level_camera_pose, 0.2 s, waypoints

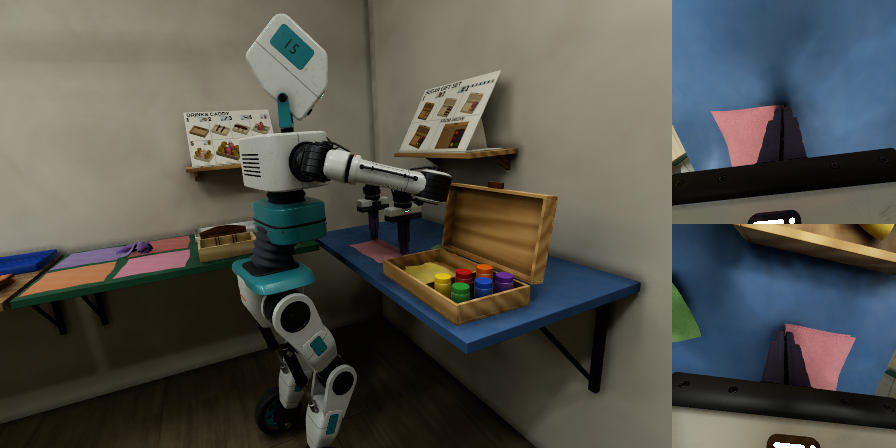R 221 411 1215, 0 100 -1, -92 0 -38, 2. L 134 411 1425, 0 100 0, 93 0 38, 2. Base. Camera 1234, -2 23 97, 100 8 0
R555603554500600499408500462002 L534603606500600500593500538002 B500500500

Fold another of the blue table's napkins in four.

R556604554500600500408500462001 L534604606500600500592500538001
